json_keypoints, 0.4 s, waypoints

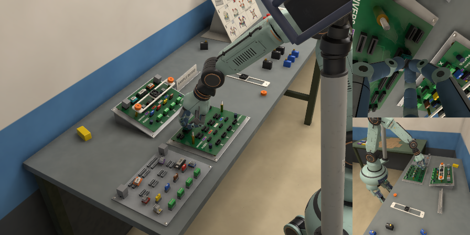R 460 210 50, 41 15 -90, 86 26 44, 5, tips 0 -20 146, 6 1 148, -5 1 148. Base. Camera -335 869 820, 64 -50 -59, -64 -76 -6
{"arm": {"points": [410.3, 192.1, 157.8, 449.3, 206.4, 44.5, 470.8, 212.8, 55.4], "thumb": [0.0, -19.9, 145.8], "index": [5.8, 1.1, 148.0], "middle": [-5.5, 1.3, 147.7]}, "base": [0.0, 0.0, 0.000]}

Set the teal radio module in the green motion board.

{"arm": {"points": [410.9, 191.8, 135.3, 450.5, 206.2, 22.3, 470.7, 212.3, 32.6], "thumb": [0.0, -16.3, 144.6], "index": [-5.2, -3.1, 142.5], "middle": [5.4, -3.1, 141.6]}, "base": [0.0, -0.1, 0.000]}
